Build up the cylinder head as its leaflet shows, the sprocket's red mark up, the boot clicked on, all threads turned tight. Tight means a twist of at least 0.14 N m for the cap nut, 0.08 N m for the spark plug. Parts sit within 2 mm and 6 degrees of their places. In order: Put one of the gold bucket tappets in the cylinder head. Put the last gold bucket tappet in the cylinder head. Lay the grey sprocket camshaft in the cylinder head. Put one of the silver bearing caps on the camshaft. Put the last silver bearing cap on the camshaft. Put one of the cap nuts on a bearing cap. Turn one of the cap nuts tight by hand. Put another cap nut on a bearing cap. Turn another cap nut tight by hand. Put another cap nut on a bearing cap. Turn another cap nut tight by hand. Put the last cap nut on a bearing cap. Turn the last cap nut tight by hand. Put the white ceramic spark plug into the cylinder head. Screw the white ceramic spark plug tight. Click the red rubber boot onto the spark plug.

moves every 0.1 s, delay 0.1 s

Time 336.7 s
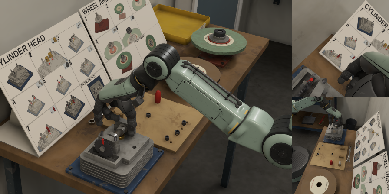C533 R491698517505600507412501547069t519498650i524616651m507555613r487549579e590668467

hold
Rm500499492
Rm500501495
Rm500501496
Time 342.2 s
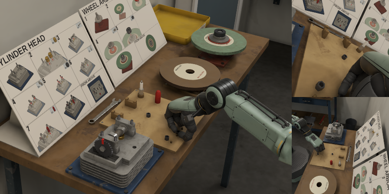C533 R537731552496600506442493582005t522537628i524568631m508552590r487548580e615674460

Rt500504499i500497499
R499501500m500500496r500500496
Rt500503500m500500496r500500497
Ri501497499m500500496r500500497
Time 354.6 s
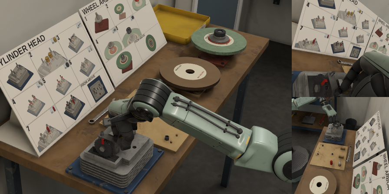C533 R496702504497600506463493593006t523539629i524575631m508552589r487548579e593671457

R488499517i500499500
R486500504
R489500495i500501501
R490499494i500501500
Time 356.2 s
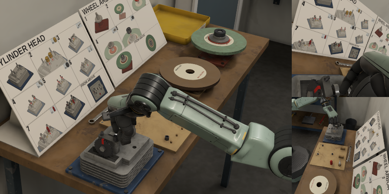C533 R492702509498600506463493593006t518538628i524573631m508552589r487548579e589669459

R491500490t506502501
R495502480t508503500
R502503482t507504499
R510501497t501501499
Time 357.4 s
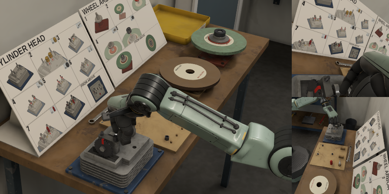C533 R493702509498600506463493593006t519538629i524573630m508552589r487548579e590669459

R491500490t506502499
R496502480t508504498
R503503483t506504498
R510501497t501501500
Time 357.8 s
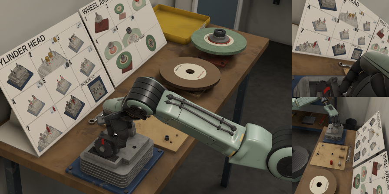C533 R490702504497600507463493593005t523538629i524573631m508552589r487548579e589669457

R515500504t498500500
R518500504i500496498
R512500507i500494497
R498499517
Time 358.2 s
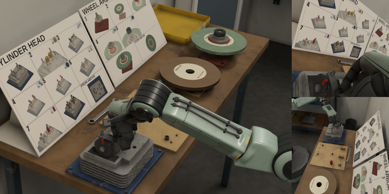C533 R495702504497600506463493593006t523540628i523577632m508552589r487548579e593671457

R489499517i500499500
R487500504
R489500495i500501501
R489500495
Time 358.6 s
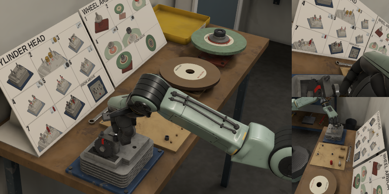C533 R493702509498600506463493593005t519538628i524573630m508552589r487548579e590669459

R491500490t506502500
R495502480t508503500
R501503482t508503500
R509501496t502501500
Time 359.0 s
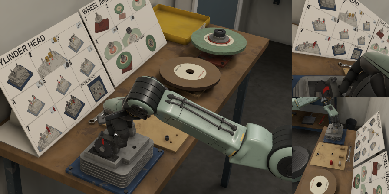C533 R490702504497600506463493593005t522539629i524573631m508552589r487548579e589669458

R515500504t499500500
R519500504t497499500i500496498
R510501503i500495498
R493501505i500495498
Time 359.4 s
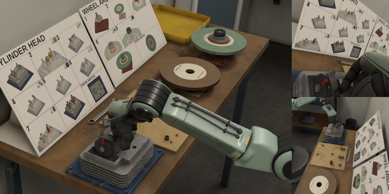C533 R495703504497600506463493593006t523540629i523577632m508552589r487548579e593671457

R485500506
hold
hold
Ri500501500
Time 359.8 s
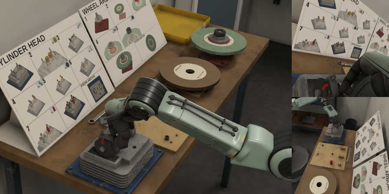C533 R492703506498600506463493593005t522539629i524572630m508552589r487548579e590669458

hold
hold
hold
R498501500
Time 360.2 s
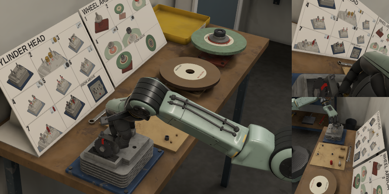C533 R492703506497600507463493593005t522539629i524573630m508552589r487548579e590670458

hold
hold
hold
hold
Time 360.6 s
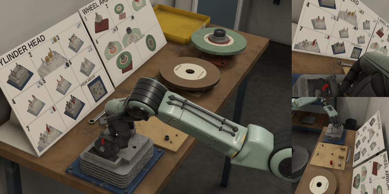C533 R492703506497600507463493593005t522539629i524573630m508552589r487548579e590669458

R506499502
R511498504
R506499508
R497499510
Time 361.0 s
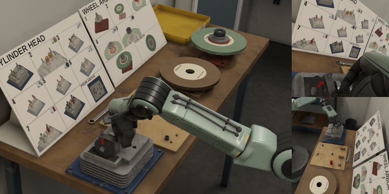C533 R494702507497600507463493593005t522539629i524573630m508552589r487548579e592670458

R491500503
R489501495
R488500493
R488500494t506502500
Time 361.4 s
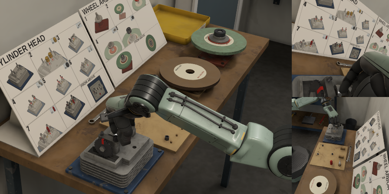C533 R492702508498600506463493593007t517537629i524573630m508552589r487548579e589669459

R493502487t508504499
R500503480t506505498
R507502489t502503499
R512499502t499500500
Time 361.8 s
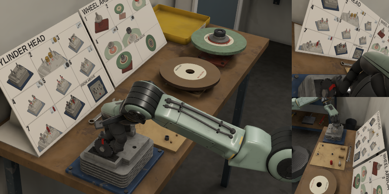C533 R490703502497600507463493593004t524540629i524573630m508552589r487548579e589669457

R517499507t498499500
R520500509i499500500
R516499520
R510498530
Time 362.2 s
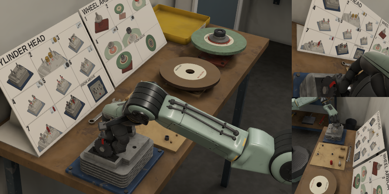C533 R490703502497600506461493592003t523539629i526571629m508552589r487548579e591670457

R506497524
R500499506i498503502
R490499498i499501500
R487500493t500505498
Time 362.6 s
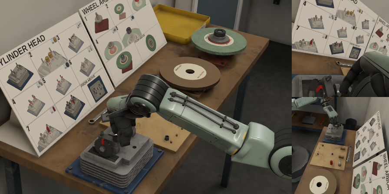C533 R492703508498600506463493593008t521536630i524574631m508552589r487548579e589669459

R491500484
R499501479t504506498
R508501490t502502499i500499500
R513500503t501499500
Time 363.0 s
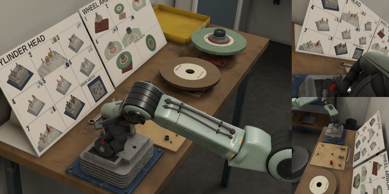C533 R490703501497600507463493593004t522540628i524574631m508552589r487548579e588669457

R517500508
R521500510
R516499520
R509498530
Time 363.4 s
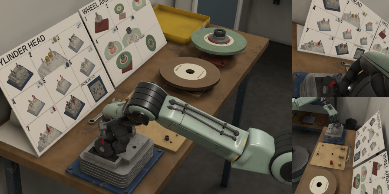C533 R490703502497600506461493592004t523539628i526571630m508552589r487548579e591670457

R506497524i497505501
R502499508i498505501
R492499500t498504499i499501501
R487500495t499505498i500500501
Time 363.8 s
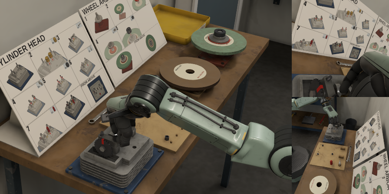C533 R492702508498600506463493593009t522536630i524574630m508552589r487548579e589669459

R491500485i500499500
R499501479t504507497
R508501490t502503499
R513500503t501499500
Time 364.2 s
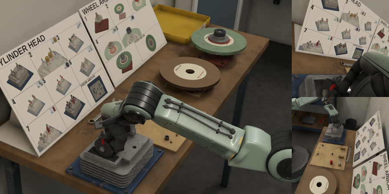C533 R490703502497600507463493593003t522541628i524574631m508552589r487548579e588669457

R517500508t500498501
R521500510
R516499519
R510498529
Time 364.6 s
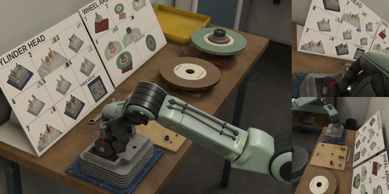C533 R490703502497600506461493592004t522539629i525573631m508552589r487548579e591670457

R507497524
R497497505i499501500
R488499496
R485501493t502504498
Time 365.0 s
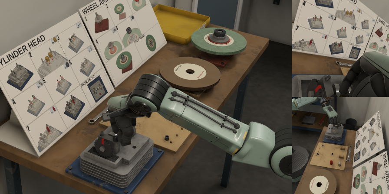C533 R492702508498600506463493593008t520536630i524573630m508552589r487548579e589669459

R491501485t504506497
R501500480
R509500490t501502499
R512500503500499500500t500499501
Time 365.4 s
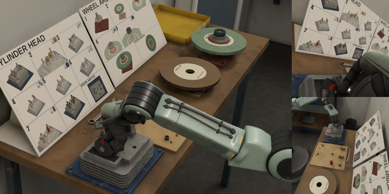C533 R490703502497600507463493593004t523541628i524574631m508552589r487548579e588669457

R517501509500496499500
R521501509500494499500
R513500511500493499500i499499500
R504501515500492499500
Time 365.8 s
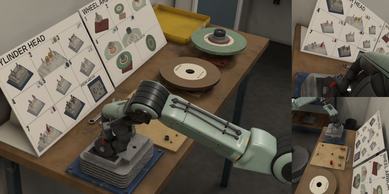C533 R490703502497600507454493589005t523540629i525575630m508552589r487548579e593671457

R503500513499492500500
R499499505499492501500
R496501498500495501500
hold
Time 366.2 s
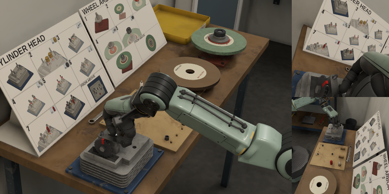C533 R492703506496600505444494583004t522539629i524574630m508552589r487548579e594671459

hold
R501499501
R501499501500499500500
R500500501
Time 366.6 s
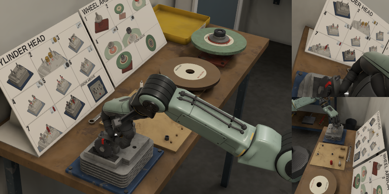C533 R491703506496600506444493582005t523539629i524573630m508552589r487548579e594671458

R503500502500503500500
R509499505500508500500
R510498508500512500500
R503498510500515500500
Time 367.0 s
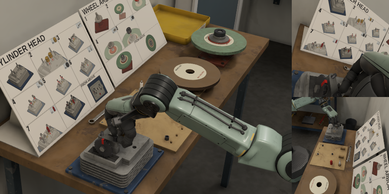C533 R493703507496600506450493586004t523539629i524573630m508552589r487548579e595671458

R494499506500513500500
R489500497
R488501493
R488500494500500500500
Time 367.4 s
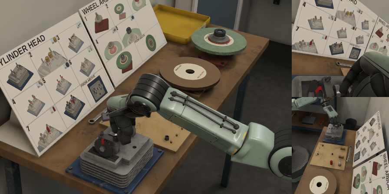C533 R492702509497600506463493593005t517539628i524573630m508552589r487548579e590670459

R490501490t507500501
R494502479t509502500
R500502480t510503499
R508502495t503501499
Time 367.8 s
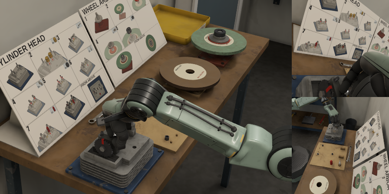C533 R490702503497600506463493593006t523539629i524574631m508552589r487548579e589669458

R514500505500498499500t499500500
R519501506500494499500
R512501505500492500500t498500500i501495498
R494501504500491500500i501494498
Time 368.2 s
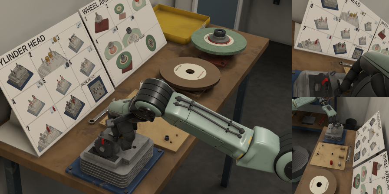C533 R495703504497600506458493590006t523539629i523576631m508552589r487548579e593671457

R485500504500490500500
R490501503500489500500
R498501501500492500500
R501499500i500501500
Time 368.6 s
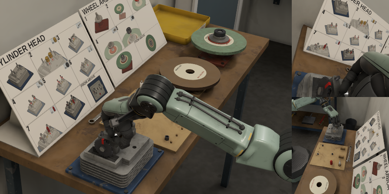C533 R491703506497600506445493583004t522539629i524572630m508552589r487548579e593671458

hold
Ri500502501
hold
R500500500500498500500t500503500i500497500
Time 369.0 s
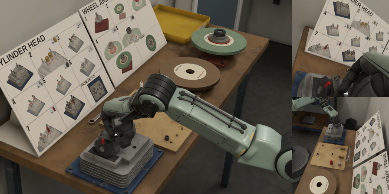C533 R491703506496600506444493582005t522539629i524573631m508552589r487548579e594671458

R500500500500495500500t500501500i500495500
R500500500500495500500t499500500i500495500
Rt500499500i501495500
Rt501504498i501497498
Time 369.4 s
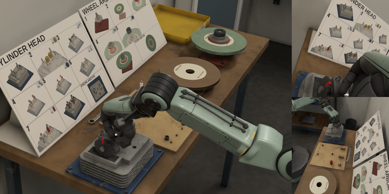C533 R491703506496600506439493579003t522539629i524569631m508552589r487548579e595671459

Rt502513494i502490493m500500497r500501497
Rt502520490i503484489m500500496r500500496
hold
Rt502519490i503483489m500500496r500500497
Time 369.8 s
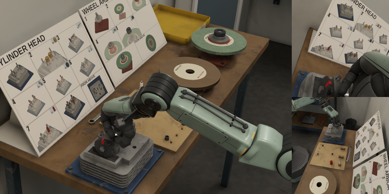C533 R491703506496600506439493579000t523541628i525568630m508552586r487549576e595671459

Rt502519489i502482488m500500496r500500497
Rm500500496r500500497
Rm500500496r500501497
Rm500500496r500501497
